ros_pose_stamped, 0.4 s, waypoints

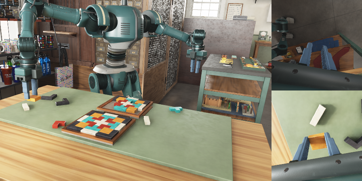R 236 -639 85, 1 -1 -100, -58 81 -1, 39. L 433 239 144, 0 1 -100, 100 0 0, 24. Base. Camera 1211 -902 403, -72 63 -29, 65 76 5
right_pose: {position: {x: 0.2356, y: -0.6392, z: 0.0853}, orientation: {x: -0.307, y: 0.952, z: -0.006, w: 0.004}}
right_gripper: {position: 0.0388}
left_pose: {position: {x: 0.4328, y: 0.2386, z: 0.1441}, orientation: {x: -0.706, y: -0.708, z: -0.004, w: 0.002}}
left_gripper: {position: 0.0238}
base: {forward: 0.0000, left: 0.0000, turn_left: 0.000}

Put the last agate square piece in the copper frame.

right_pose: {position: {x: 0.3130, y: -0.4927, z: 0.0864}, orientation: {x: -0.276, y: 0.961, z: -0.002, w: 0.005}}
right_gripper: {position: 0.0349}
left_pose: {position: {x: 0.4326, y: 0.2386, z: 0.1441}, orientation: {x: -0.706, y: -0.708, z: -0.003, w: 0.001}}
base: {forward: 0.0001, left: -0.0001, turn_left: 0.000}
